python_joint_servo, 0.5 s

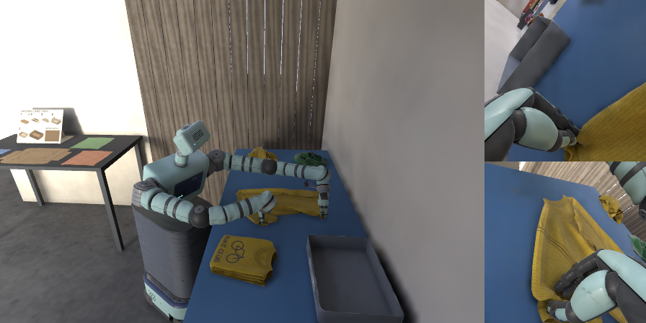R joints 105 15 -63 55 143 -98 -40, 528 134 14, 0 0 -100, -64 77 0, 15, tips 13 25 105, 18 51 106, 4 53 105. L joints 91 53 -42 34 123 -88 -33, 744 348 19, 4 3 -100, -62 79 0, 0, tips 11 -35 105, 18 -38 104, 3 -42 106. Torso joints 95. Base. Camera 1172 -776 848, -58 70 -42, 77 63 -2
right.servo_j([1.832, 0.253, -1.101, 0.956, 2.497, -1.714, -0.703])
right.gripper.move(0.015)
right.move_thumb(0.013, 0.025, 0.105)
right.move_index(0.018, 0.051, 0.106)
right.move_middle(0.004, 0.053, 0.105)
left.servo_j([1.580, 0.930, -0.739, 0.585, 2.142, -1.532, -0.582])
left.gripper.move(0.000)
left.move_thumb(0.011, -0.035, 0.105)
left.move_index(0.018, -0.038, 0.104)
left.move_middle(0.003, -0.042, 0.106)
torso.move(0.095)
base.move(0.000, 0.000, 0.000)

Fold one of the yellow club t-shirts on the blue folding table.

right.servo_j([1.830, 0.246, -1.102, 0.956, 2.489, -1.708, -0.701])
right.gripper.move(0.000)
right.move_thumb(0.012, 0.035, 0.105)
right.move_index(0.018, 0.039, 0.104)
right.move_middle(0.004, 0.045, 0.105)
left.servo_j([1.582, 0.928, -0.738, 0.580, 2.142, -1.532, -0.584])
left.move_thumb(0.018, -0.073, 0.081)
left.move_index(0.014, -0.016, 0.090)
left.move_middle(0.005, -0.026, 0.097)
base.move(0.000, 0.000, -0.001)
